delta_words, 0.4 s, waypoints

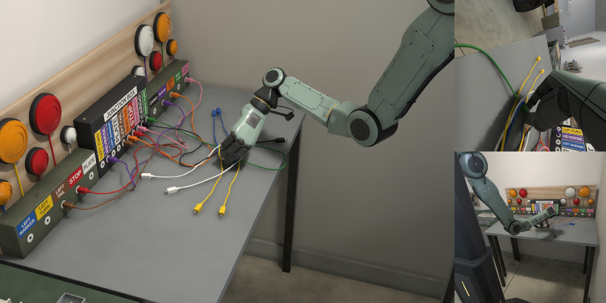R -4 849 1311, -57 81 14, -22 1 -98, 0, tips 19 43 148, 22 70 150, 8 54 76, -13 51 67. Base. Camera 880, -1 54 84, 100 1 0

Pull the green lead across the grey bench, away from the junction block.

R right 8 near 2 tipaway 0t502518494i503482493m500499500r500501500 B500500500
